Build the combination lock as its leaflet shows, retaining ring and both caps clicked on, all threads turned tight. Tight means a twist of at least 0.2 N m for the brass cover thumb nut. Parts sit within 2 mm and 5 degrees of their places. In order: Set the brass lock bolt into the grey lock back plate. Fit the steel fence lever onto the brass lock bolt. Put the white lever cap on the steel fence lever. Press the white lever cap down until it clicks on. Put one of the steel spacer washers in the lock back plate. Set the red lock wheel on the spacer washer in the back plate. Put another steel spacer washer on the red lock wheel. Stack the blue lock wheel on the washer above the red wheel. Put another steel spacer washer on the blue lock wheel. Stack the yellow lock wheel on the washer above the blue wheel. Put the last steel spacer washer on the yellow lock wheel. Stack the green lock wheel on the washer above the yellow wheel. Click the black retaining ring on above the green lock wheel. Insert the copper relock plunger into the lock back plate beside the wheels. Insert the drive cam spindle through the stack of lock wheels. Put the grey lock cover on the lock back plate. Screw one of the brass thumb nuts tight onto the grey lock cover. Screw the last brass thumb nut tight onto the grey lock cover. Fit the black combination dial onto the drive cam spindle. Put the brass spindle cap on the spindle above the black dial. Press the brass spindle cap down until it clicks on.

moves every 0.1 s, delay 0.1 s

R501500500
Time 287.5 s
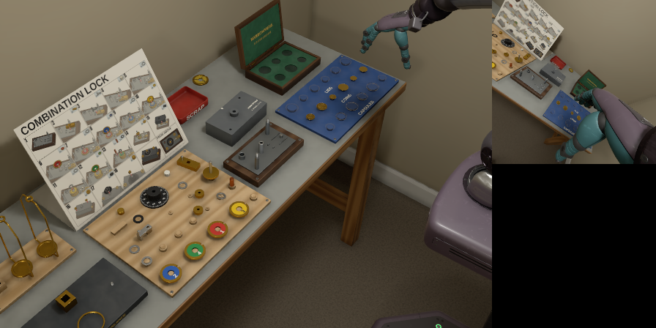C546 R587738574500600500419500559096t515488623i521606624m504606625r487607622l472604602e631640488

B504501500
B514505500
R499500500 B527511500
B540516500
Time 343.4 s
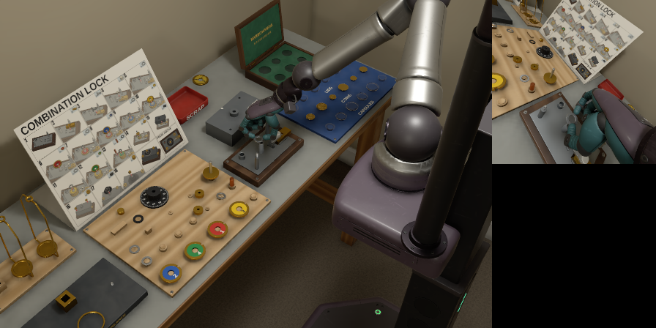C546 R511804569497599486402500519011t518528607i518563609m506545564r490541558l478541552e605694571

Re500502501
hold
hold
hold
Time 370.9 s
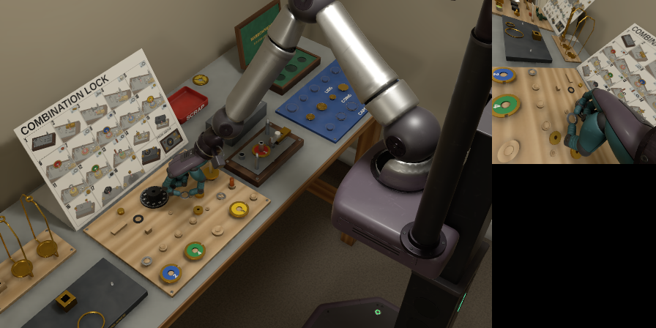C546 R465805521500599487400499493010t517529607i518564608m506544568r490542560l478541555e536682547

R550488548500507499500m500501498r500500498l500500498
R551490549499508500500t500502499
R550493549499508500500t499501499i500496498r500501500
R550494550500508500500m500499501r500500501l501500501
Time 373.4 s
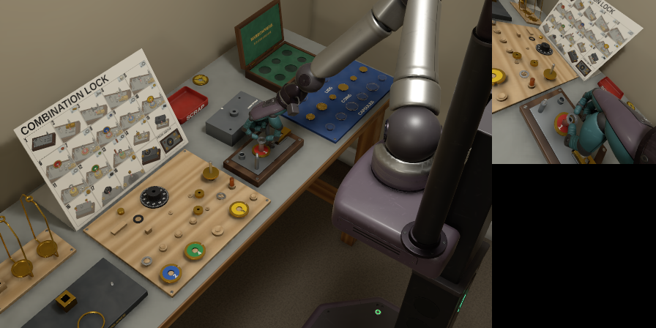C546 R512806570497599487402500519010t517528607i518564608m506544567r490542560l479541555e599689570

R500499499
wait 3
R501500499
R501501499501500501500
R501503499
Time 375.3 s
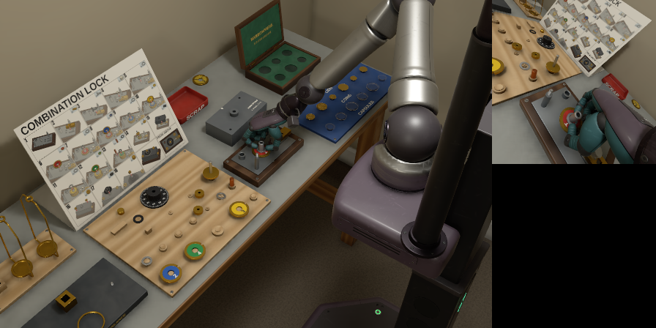C546 R512815570496599488402498519010t517528607i518564608m506544567r490542560l479541555e596695573

Rt500501500i500499500
Rt500499500i500501500
Rt500496501i500503500
Rt500496500i500504500
Rt500498500i500504500m500500503r500500502l500500502
Rt500500499r500499503
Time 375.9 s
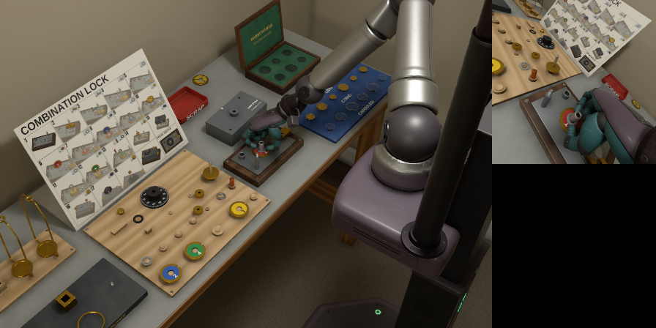C546 R512814570496599488402498519015t517525607i518567608m506544567r490542560l479541555e596695573

Rm500500504r500498503
Rm500500503r500499503l500500502
R500496499m500500503
R501493499m500500502r500500502
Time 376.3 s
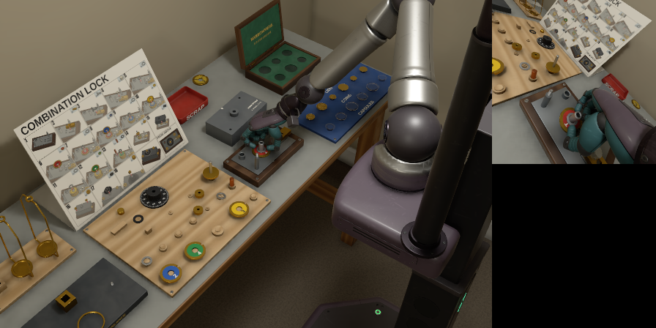C546 R512814570496599488402498519016t517525606i518569608m506544572r490540564l479540557e596695573

R501488499l500499501
R501485499
R500485499
R500488499l501499501
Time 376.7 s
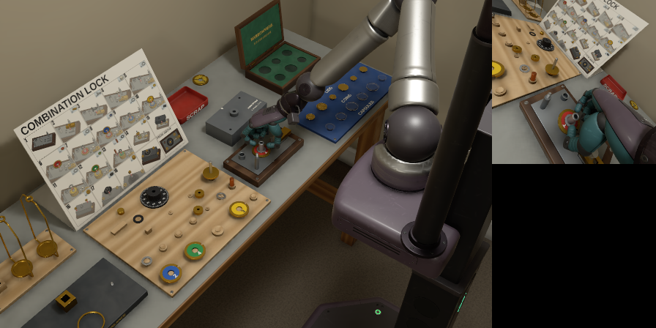C546 R512811570496599488402498519016t517525606i518569608m506544574r490540566l478540559e597692572

R500492499
hold
hold
hold
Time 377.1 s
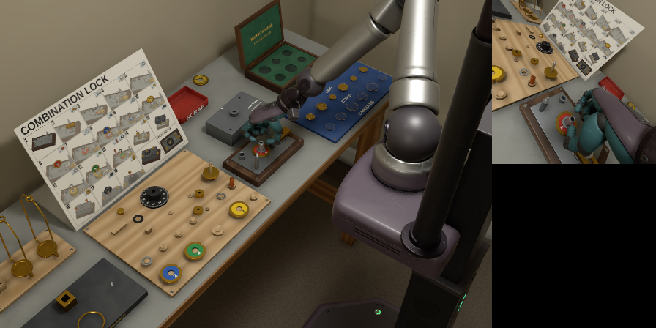C546 R512808570496599488402498519016t517525606i518569608m506544574r490540566l479539560e598690571

hold
Rt500498504i499503506m500500505
Rt501488513i500515514m499502521
Rt502475517i501528515m499522542
Rt501470512i504530508m500555543
Rt498477504i505516502m501552526
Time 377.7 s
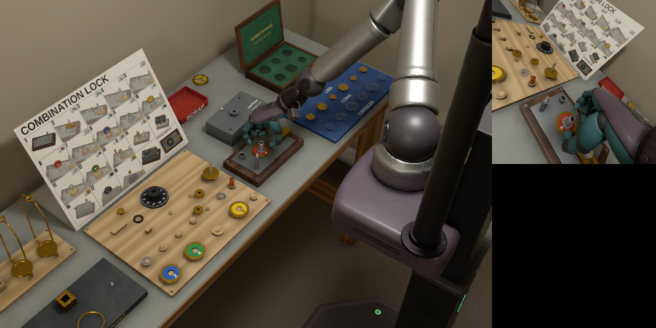C546 R512808569496599488402498519040t518512620i517587623m505548600r490540566l479539560e598690571

Rt497489499i505506499m501535507
Rt497495499i503502500m501516500
hold
hold
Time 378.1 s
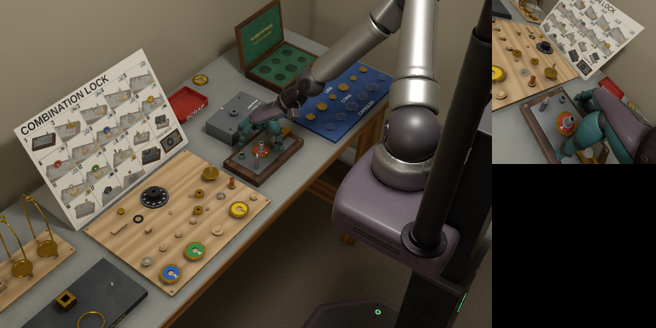C546 R512808569496599488402498519096t516490624i523605624m506603626r490540566l479539560e598690571

hold
hold
R500497498t500513501i500490501m500493499
R498494496t500518502i500485501m500488500
R494491489t500516501i500487500m500488500
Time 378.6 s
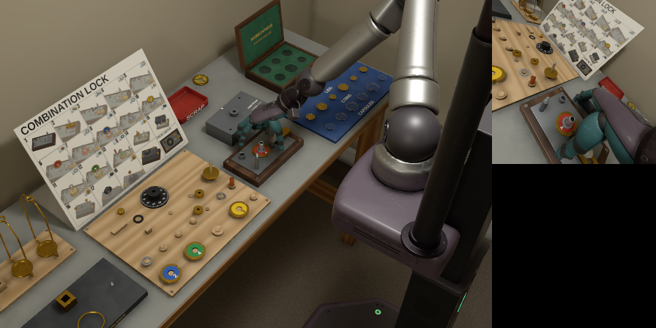C546 R512808569496599488402498519089t515496624i523598625m506602625r490540566l479539560e598690571

R489491480t500506500i500496500m500488500
R482492467501499500500t500504500i500495500m500495500
R476494455502499499500t500502500m500495500
R471496447502498499500t500503500i500499500m500499500
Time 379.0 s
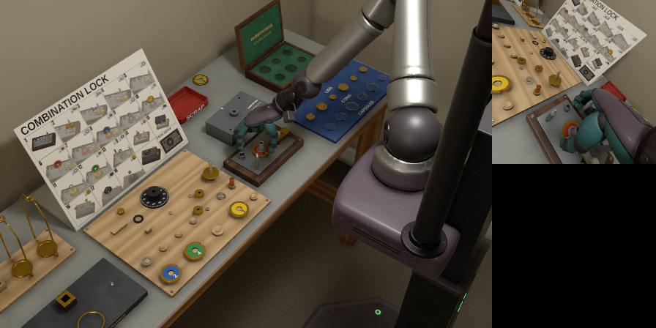C546 R508805562496599488402498519067t515507624i523588625m506589625r490540566l479539560e591685569

R469498442503498499500t500508500i500498500m500496500r500500497l500500498
R468499441t500502500m500499500r500500499l500501500
R468499440503499500500t500498500i500499500m500499500r500500501l500500501
R467500440503499500500l500500501
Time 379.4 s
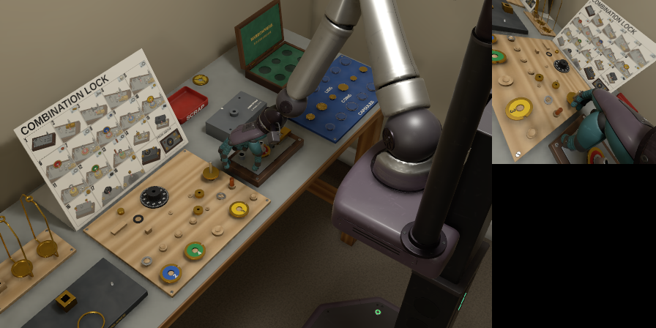C546 R497805543497600491401499517059t515512624i523586625m506586625r490540565l479539559e565675559

R467500439503498499500t500497500
R468500439
R468500439502498499500
R468500440502499500500
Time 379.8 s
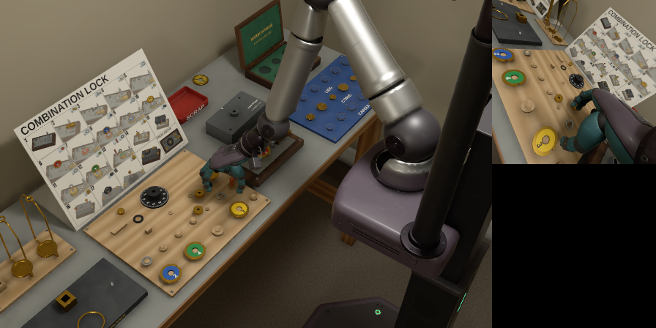C546 R486805523498600493401499515063t515508624i523586625m506586625r490540566l479539560e542671543

R467500440503498500500
R467500440
R467500440502498499500e468501438
R468500439502498499500e474502437
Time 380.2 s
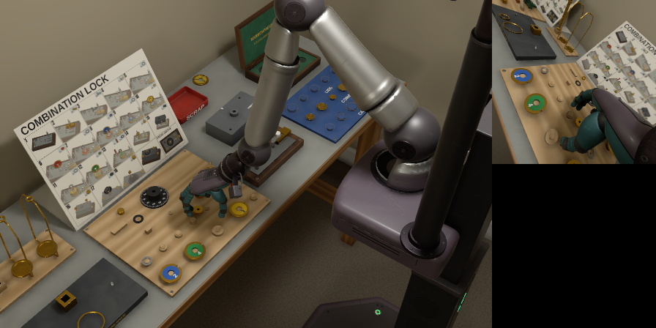C546 R475806503498600496401499514063t515508624i523586625m506586625r490540566l479539560e527671523

R468500440e478503435
R469500441502499500500e483505434
R470501444502499500500e487507436
R475502452502499500500e491508444
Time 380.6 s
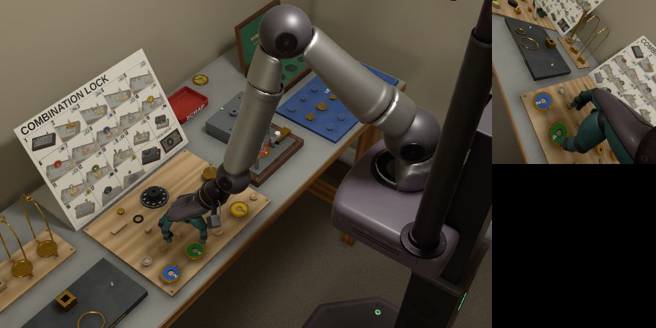C546 R464806483500600498401500512063t515508624i523586625m506586625r490540566l479539560e520671502

R481503462502499500500e493509455
R488503475e495508470
R493503486e496506482
R498503494
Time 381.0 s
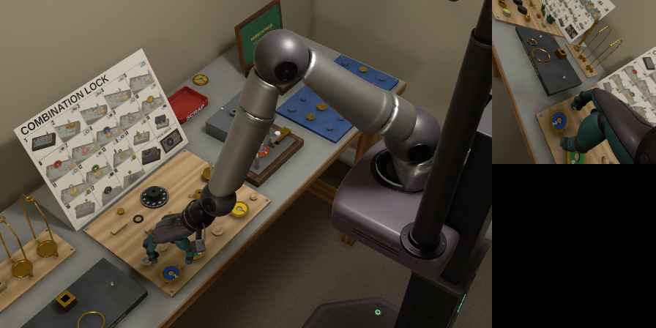C546 R458807471500600500401500511063t515508624i523586625m506586625r490540566l479539560e517674486

hold
R501500500
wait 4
R502499501
hold
hold
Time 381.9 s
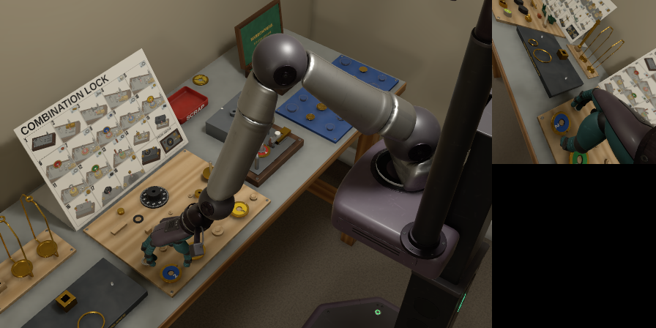C546 R457808470500600500401500511063t515508624i523586625m506586625r490540566l479539560e517675484

hold
R501502500
R501506498
R501511496
R501516495
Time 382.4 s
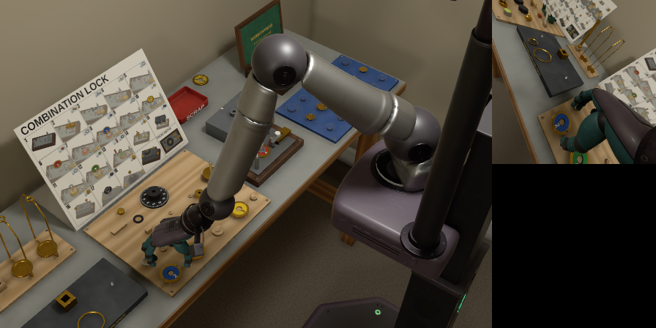C546 R457809470500600500401500511063t515508624i523586625m506586625r490540566l479539560e516676484

R501517496
R501516497
R501512499
R501507500
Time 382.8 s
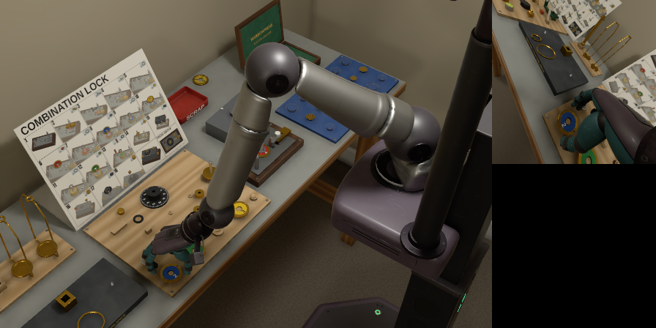C546 R457814469500600500401500511063t515508624i523586625m506586625r490540566l479539560e513680484

R501504500
R501501500
hold
hold
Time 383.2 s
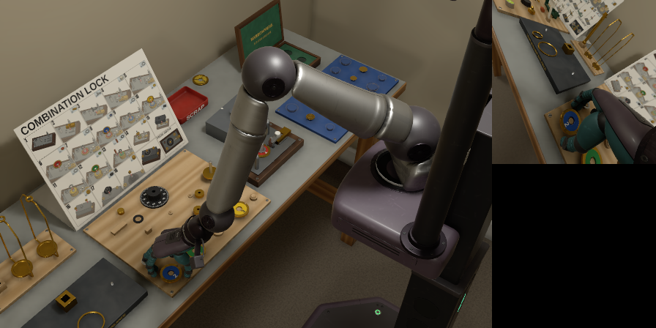C546 R457816468500600500401500511063t515508624i523586625m506586625r490540566l479539560e512682484

Rt500505500i500495500m500495500
hold
Rt500505500i500495500m500495500
Rt500504500i500495500m500495500
Rt500504500i500495500m500495500
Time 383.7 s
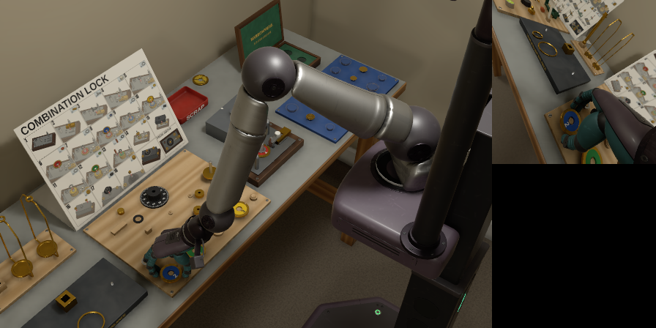C546 R457817468500600500401500511054t515512624i523581625m506581625r490540566l479539560e512682484

Rt500504500i500495500m500495500
Rt500499500i501500500m500498500
Rt500506499i500498499m500498499r500500499l500500499
Rt501513498i500495499m500495498r500500497l501500497
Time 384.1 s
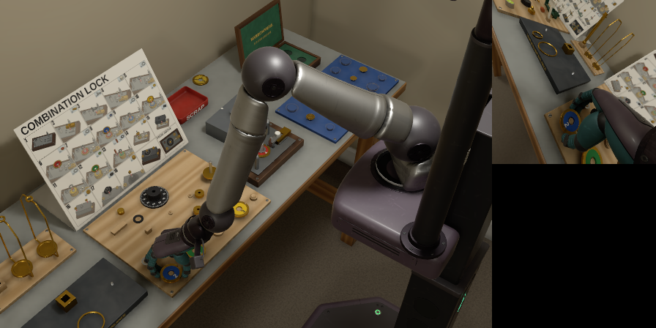C546 R457816468500600500401500511049t515513625i524578625m506577626r490540566l479539560e512682484

Rt501518497i499492499m500492498
Ri499492499r500500497l501501497
Rt501517497i499490499m500491498r500500497
Rr500500497l500500498
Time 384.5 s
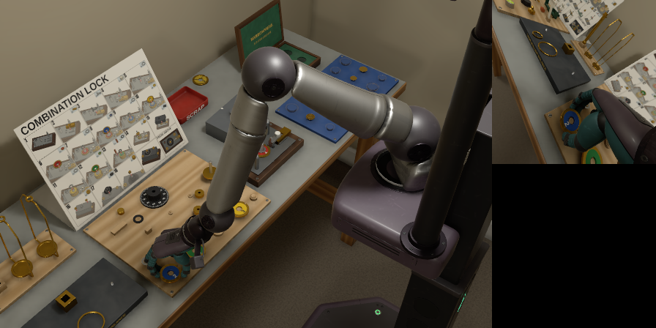C546 R457817468500600500401500511046t515516624i524577625m506577625r490540562l479540556e512682484

Rr500500497l500500498
hold
Rr500501497l500501498
hold
R502497500
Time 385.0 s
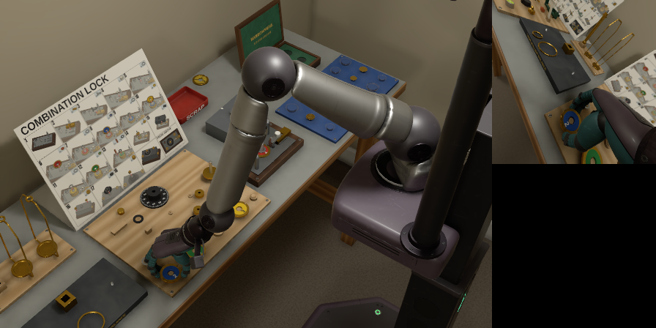C546 R457817468500600500401500511045t515516624i524576625m506576625r490540559l479540553e512682484

R502494500r500501499l500501498
R503490502
R504485505
R508480513t500517497r499501499
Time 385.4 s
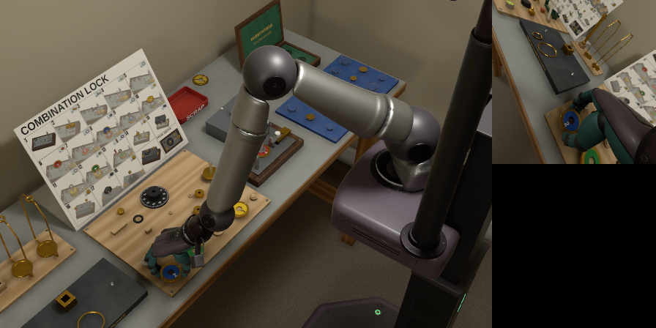C546 R457815468500600500401500511045t515516624i524576625m506576625r490541557l478541551e513681484

R513477522
R519477534
R526479544500499500500
R530482552
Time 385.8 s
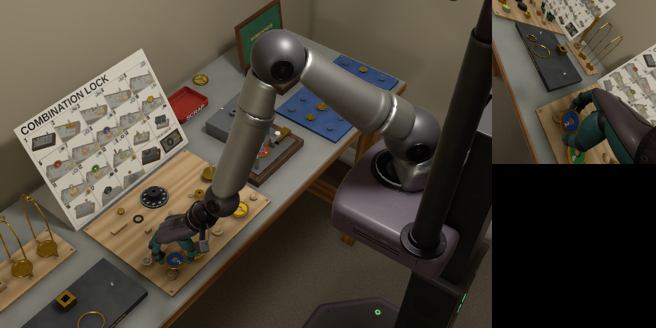C546 R461808475500600500401500511045t515516624i524576625m506576625r490542556l478542551e517674489

R533483555499499500500
R534484557
R534484557
R534485558
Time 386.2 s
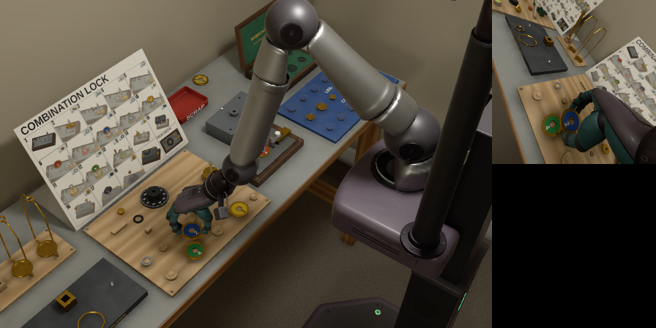C546 R470803493500600500401500510045t515516624i524576625m506576625r490542556l478542551e524668507

R534485558
R535487558
R535489558
R535492559499500501500t502517497r500501500
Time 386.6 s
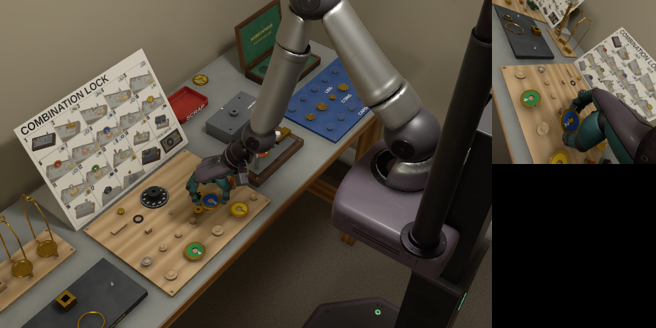C546 R481798512500600499400500510045t515516624i524576625m506576625r490542556l478542551e536663524

R535495559
R534496560e560507553
R535498559
R534498560
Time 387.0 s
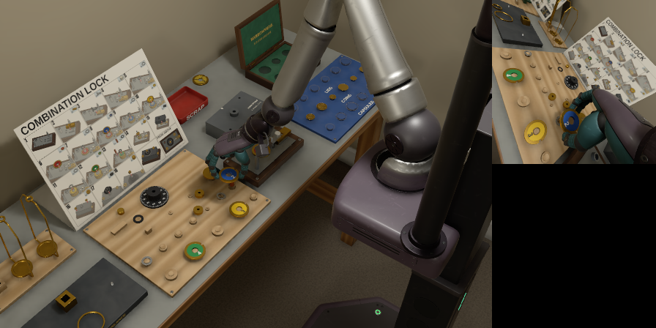C546 R492796532499600499400499510045t515516624i524576625m506576625r490543556l478542551e553663542

R534499559499499500500
R534499558
R533500557
R530503551
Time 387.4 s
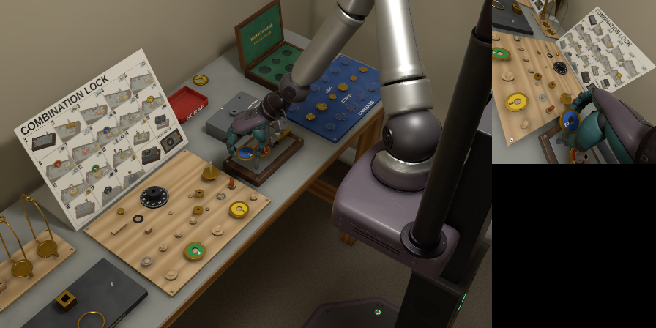C546 R502796552499600498400499509045t515516624i524576625m506576625r490543556l478542551e576669557

R525508541
R518512529
R511515517
R505514508
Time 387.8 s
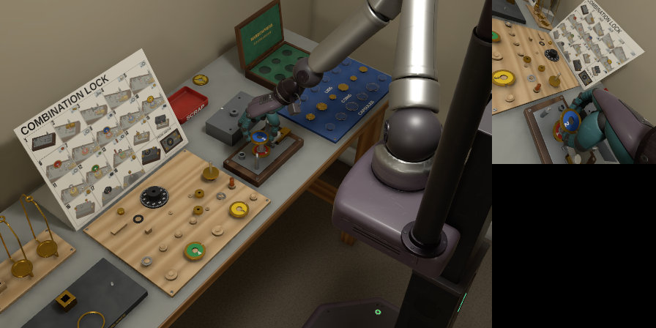C546 R511798567499600498400499509045t515516624i524576625m506576625r490543556l478542551e595678565

R502512503
R501507500
hold
R501501499
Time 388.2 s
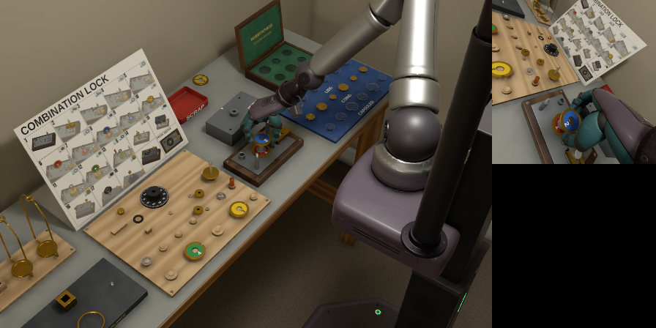C546 R512802569499600498400499509045t515516624i524576625m506576625r490543556l478542551e596683567

hold
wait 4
R500499498
hold
hold
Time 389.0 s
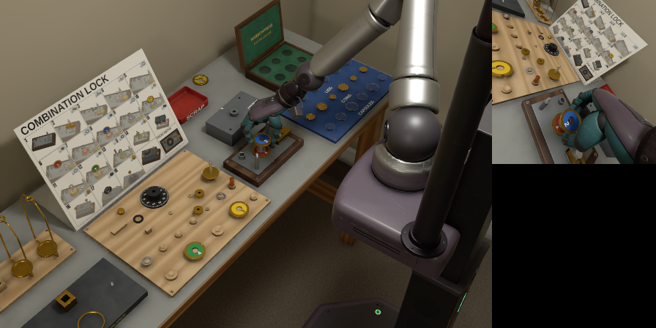C546 R512803569499600498400499509045t515516624i524576625m506576625r490543556l478542551e596683567

hold
R500500499
R500501499
R500503499
R500506499500500499500
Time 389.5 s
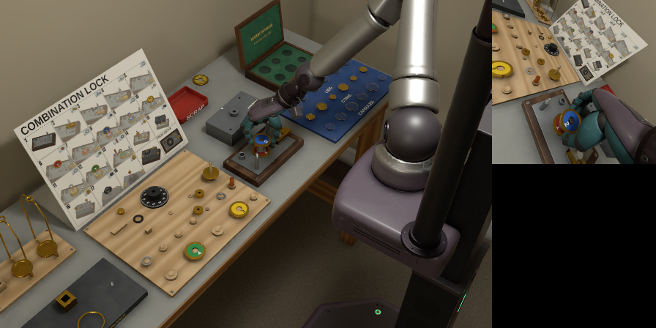C546 R512803569499600498400499509045t515516624i524576625m506576625r490543556l478542551e595683567

R500509499
R500512499
R500515499
R501515499
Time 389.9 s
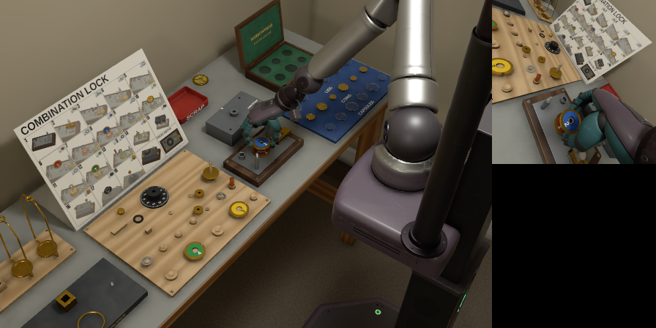C546 R512806569500600497400500509045t515516624i524576625m506576625r490543556l478542551e593684568

R500512499
R500508499
hold
hold
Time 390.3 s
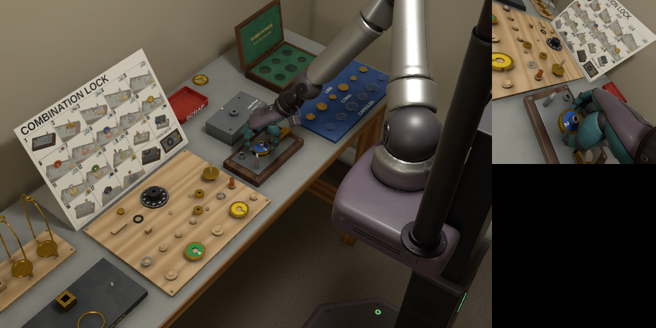C546 R512810569500600497400500509045t515516624i524576625m506576625r490543556l478542551e591687570

hold
hold
Rt500509499i499495499m500496499
Rt499500500i500499500m500499500
Rt500498500i500502500m500502500
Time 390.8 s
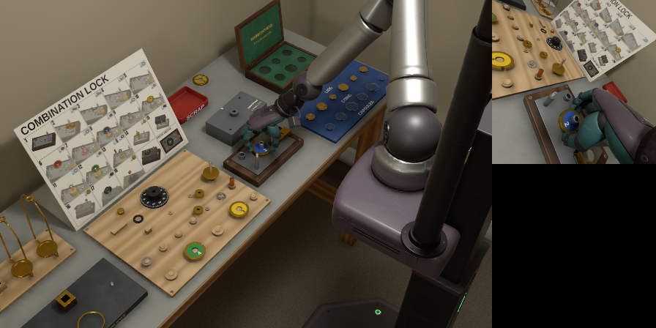C546 R512811569500600498400500509046t515515624i524577625m506577625r490543556l478542551e591687570

Rt500497500i500504500m500504500
Rt501497500i500504500m500504500
hold
Rt500499500i500502500r500498503l500499504
Rm500501500r500497504l500499503
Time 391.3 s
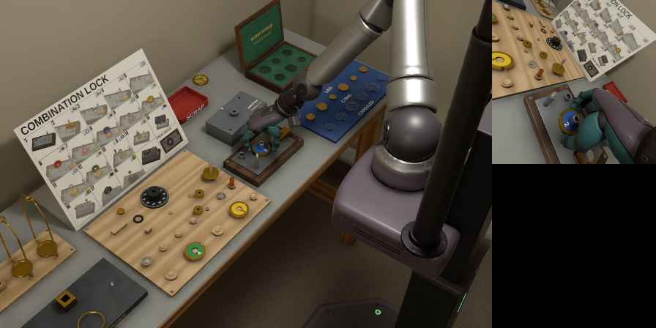C546 R512811569500600498400500509055t516511624i524581625m506581625r490543556l478542551e591687570

R501497499t499501500r500498507l501498506
R501492499l500500503
R501488499r500500504l500500503
R501485500
